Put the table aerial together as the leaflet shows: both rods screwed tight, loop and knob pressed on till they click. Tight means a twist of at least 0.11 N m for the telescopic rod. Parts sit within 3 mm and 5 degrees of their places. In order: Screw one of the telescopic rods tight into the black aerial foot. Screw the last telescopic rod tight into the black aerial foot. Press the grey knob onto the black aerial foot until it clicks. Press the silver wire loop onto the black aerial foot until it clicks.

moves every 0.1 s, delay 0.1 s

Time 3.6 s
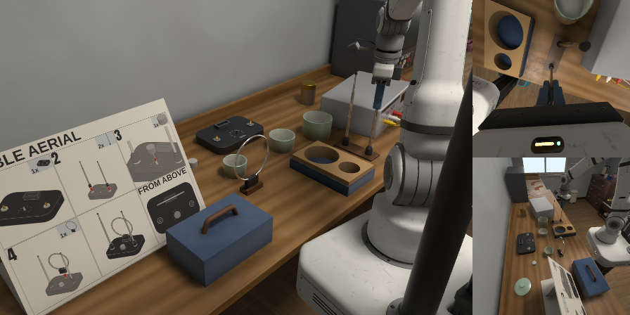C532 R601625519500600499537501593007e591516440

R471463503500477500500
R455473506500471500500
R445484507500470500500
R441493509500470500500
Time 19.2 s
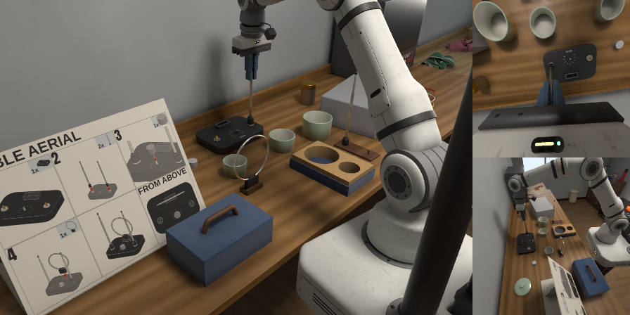C532 R515621555500600500420500440007e556540474

hold
R500501500501500500514
hold
R500501500500499500500
R500500500
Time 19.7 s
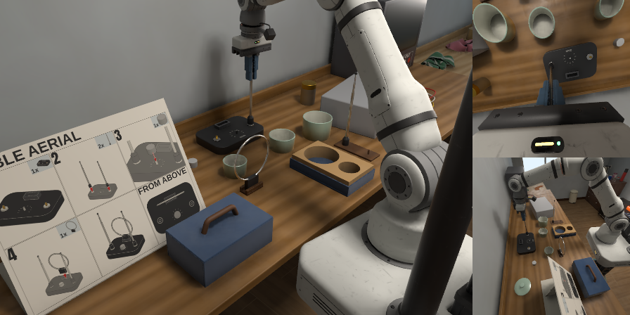C532 R515622555500600500419500441015e556540474

R500499500500496500500
R500499500500476500500
R500500500500455500500
R500500500500445500500
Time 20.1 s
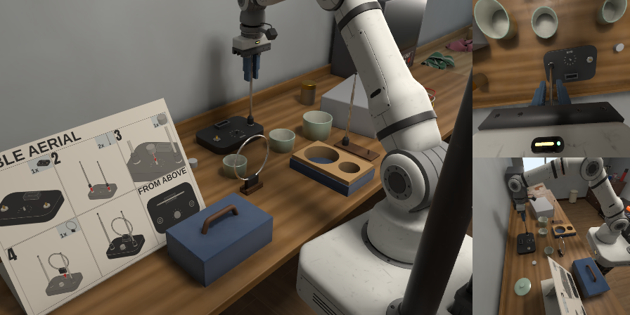C532 R515622555500600500444500417021e556540474

R501499499501443500500
R501499499501442500500
R500500499500442500500
R500500500500442499500
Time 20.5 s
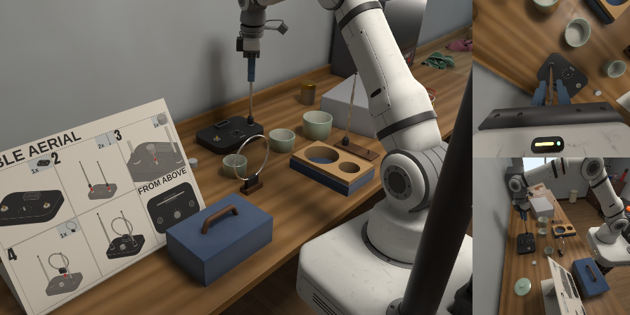C532 R515621555500600501515501401021e556539474

R500500500500442499500
R500499500500442500500
R500500500500443500500
R501500500500443500500
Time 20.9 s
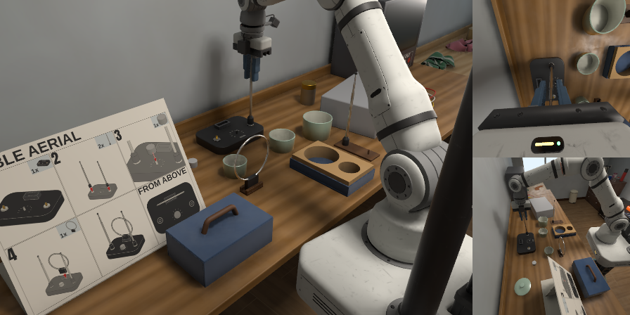C532 R515621555500600500584500446021e556540474

R500500499500442499500
R500499499500442499500
R500500500500442500500
R501500500500442500500
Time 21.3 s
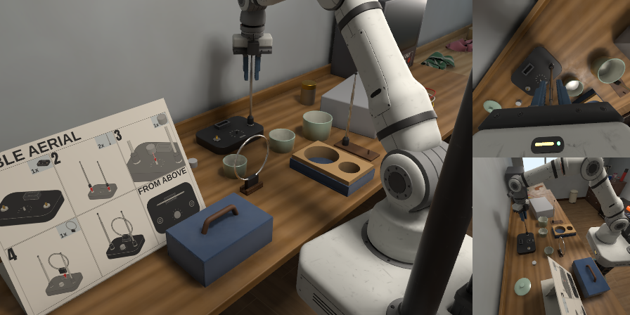C532 R515621555500600500596500527021e556540474

R501500500500443500500
R500499500501443499500
R500500500501442499500
R500500499500442500500
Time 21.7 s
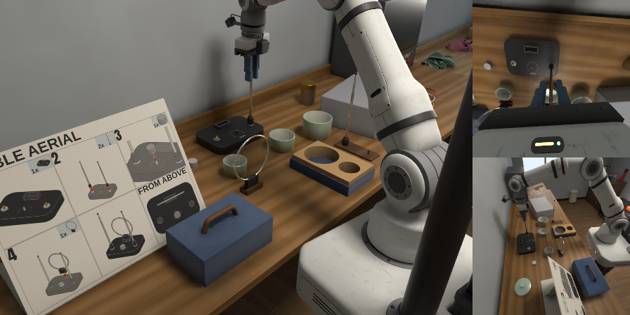C532 R515621555500600500543500590021e556540474

R500500499500442500500
R500500500500442500500
R500499500500443499500
R500500500500443499500
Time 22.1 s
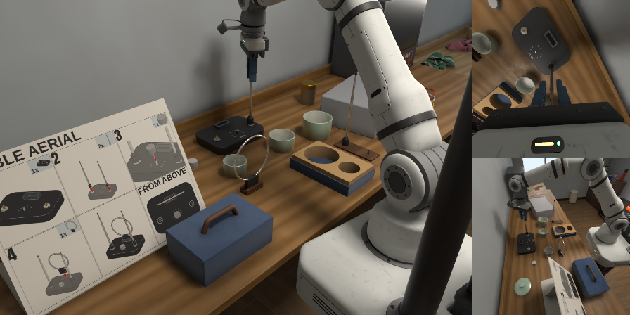C532 R515622555500600500460500592021e556540474

R500500500501442500500
R500500500501442500500
R501499500500442500500
R500499500500442500500
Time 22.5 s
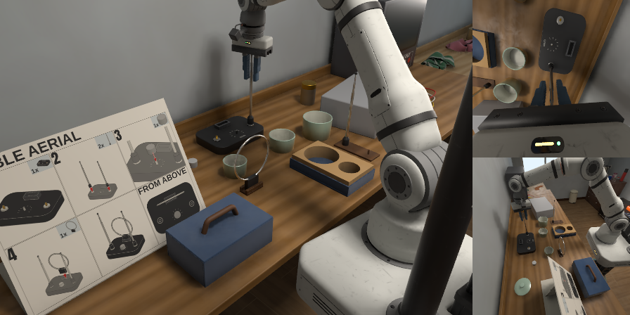C532 R515622555500600500405500531021e556540474

R500500500500447500500
R500500499500466500500
hold
R501500500500498500500
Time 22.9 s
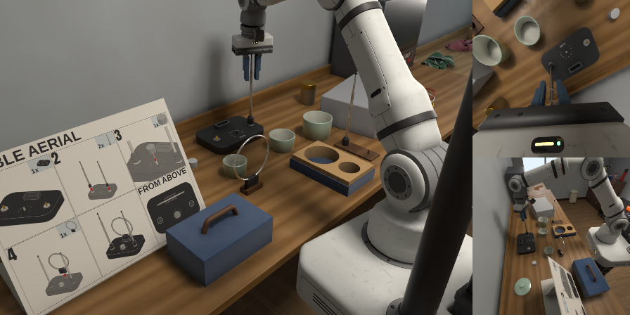C532 R515622555500600500405500470021e556540474

hold
R500499500
R500499500500500500479
hold
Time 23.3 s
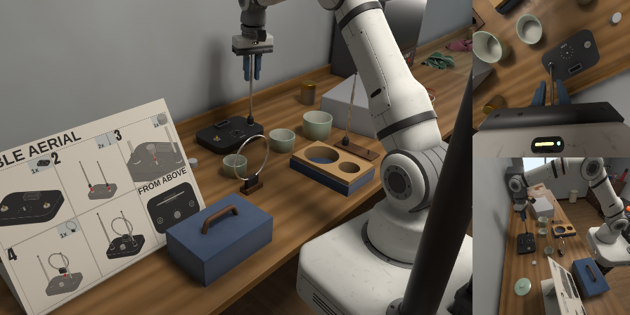C532 R515621555500600500405500469021e556540474

hold
hold
R501500500500504500500
R501500500500524500500
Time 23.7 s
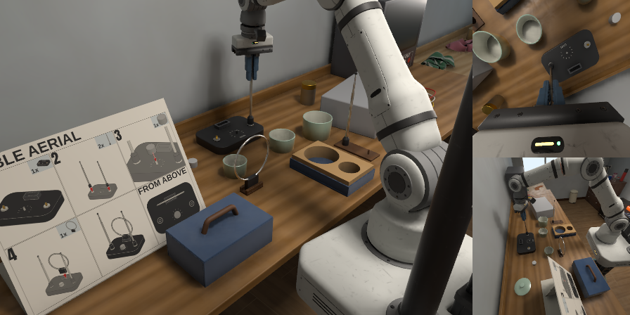C532 R515621555500600500404500471007e556540474

R501500500500545500500
R501500500500556500500
R501500500500558500500
R501500500500558501500
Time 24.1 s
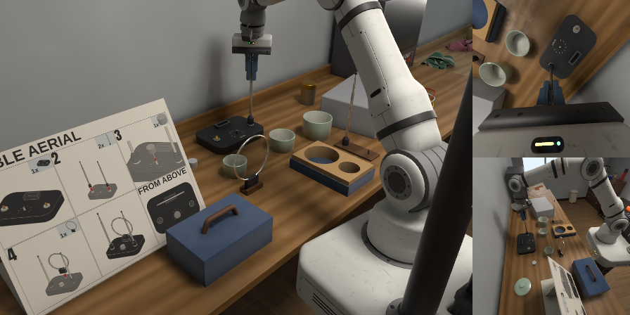C532 R515621555500600500406500533007e556540474

R501500500500558501500
R501500500500559501500
R501500500500559501500
R501500500500558501500
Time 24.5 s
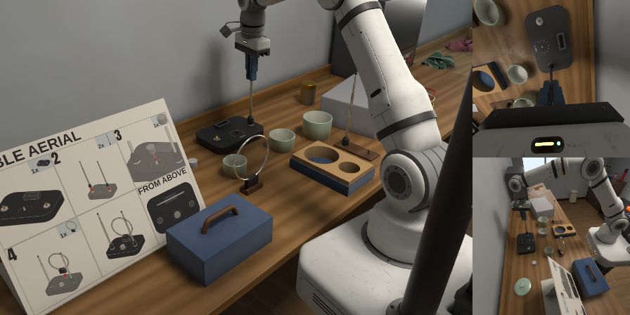C532 R515622555500600500463500593007e556540474

R501500500500558501500
R501500500500558501500
R501500500500559501500
R501500500500559501500
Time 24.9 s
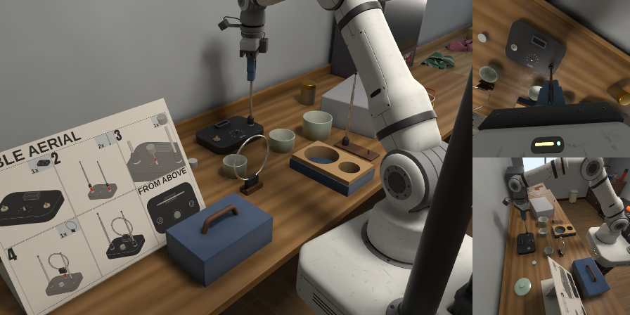C532 R515622555500600500554500584007e556540474

R501500500500558501500
R501500500500558501500
R501500500500558501500
R501500500500558500500
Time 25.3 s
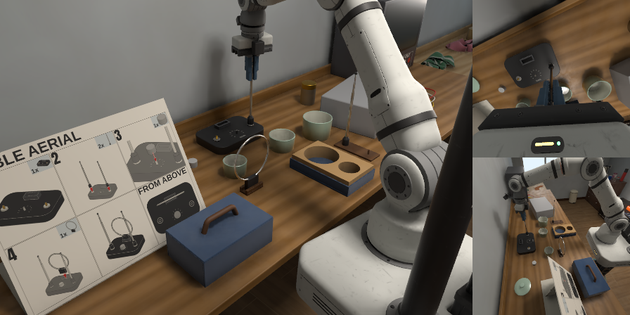C532 R515622555500600500597500525007e556540474

R501500500500559500500
R501500499500559500500
R501500499500558500500
R501500499500558500500
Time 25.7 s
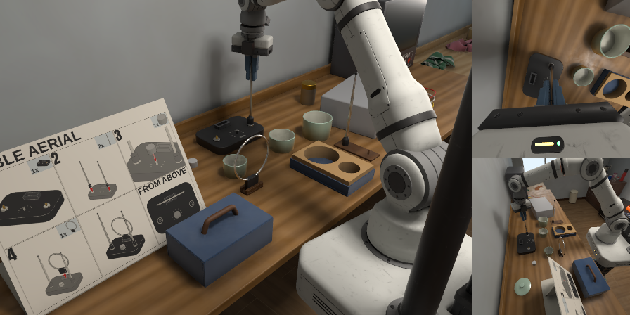C532 R515622555500600500582500443007e556540474

R501500499500558501500
R501500499500558501500
R500500499500558500500
R500501500500558500500
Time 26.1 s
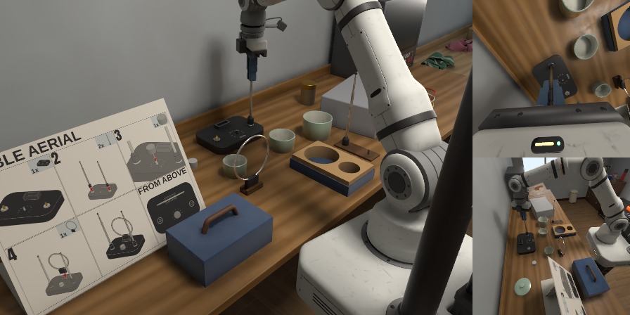C532 R515622555500600500501500400007e556540474

R501500500500558501500
R501500500500558501500
R500501500500554500500
R501500500500534500500
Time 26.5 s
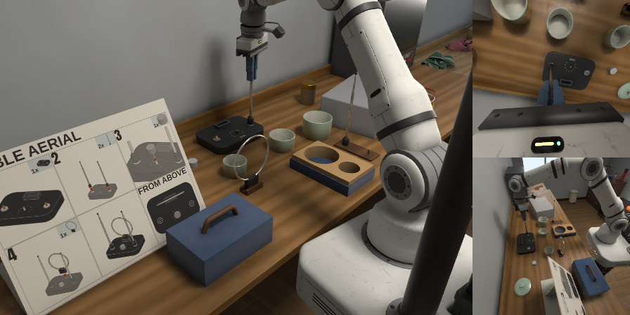C532 R515622555500600500433500426007e556540474

hold
R501500500500502500500
hold
hold
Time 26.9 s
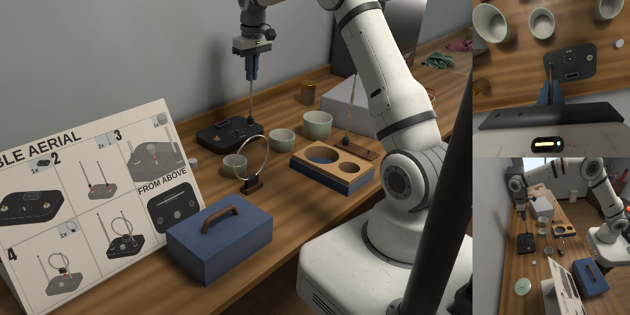C532 R515622555500600500419500441007e556540474

R501500500501500500515
R501500500501500500514
hold
hold
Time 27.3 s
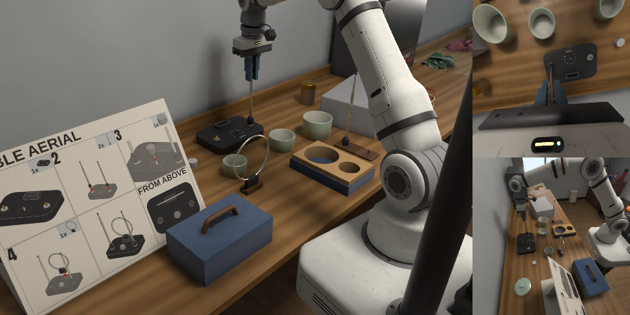C532 R516622555500600500419500441020e556539474

R499500500500496500500
R500500500500476500500
R500500499500455500500
R500500499500444500500
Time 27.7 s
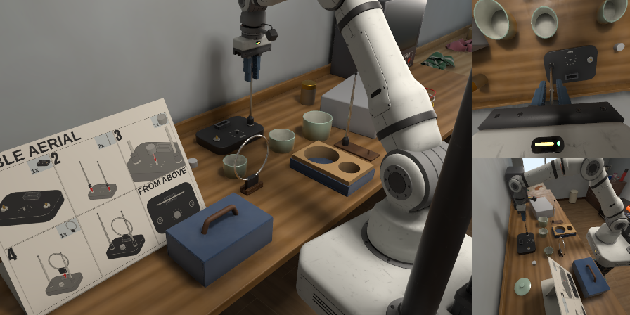C532 R515622555500600500435500424021e556539474

R500499500500442499500
R500500500500442499500
R500500500500443500500
R500500500500443500500
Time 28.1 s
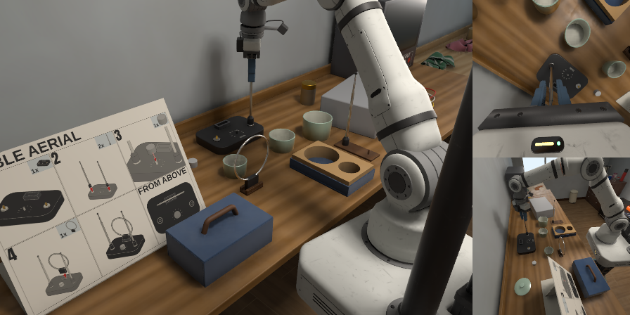C532 R515622555500600500524500403021e556540474

R501499500500442500500
R500500500500442500500
R500500500500442500500
R500500500501442499500
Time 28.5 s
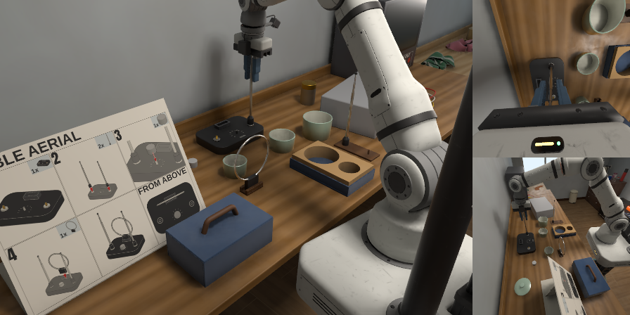C532 R515622555500600500584500445021e556540474

R500499500501442499500
R500499499500443500500
R500500500500443500500
R501500500500442499500
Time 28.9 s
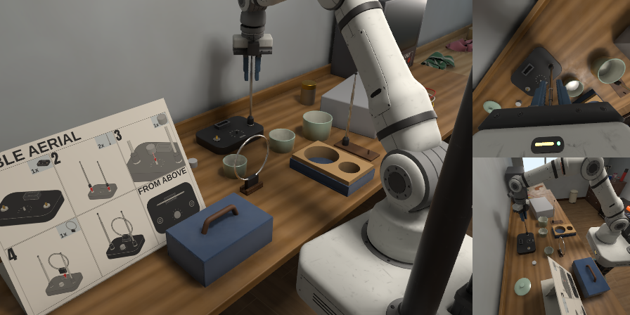C532 R515622555500600500596500527021e556539474

R500500500500442499500
R500500500500442500500
R500500500500443500500
R500499499501443499500
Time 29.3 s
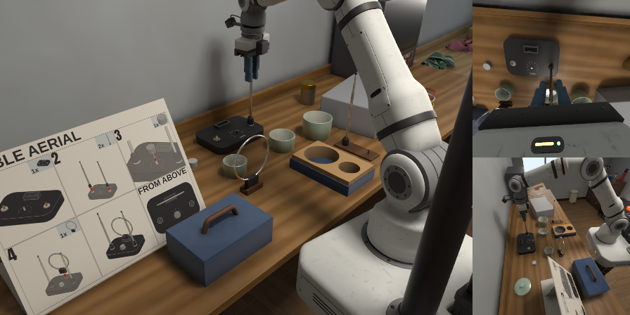C532 R515622555500600500534500594021e556540474

R500499499501442499500
R500500500500442500500
R501500501500442500500
R500500500500442500500
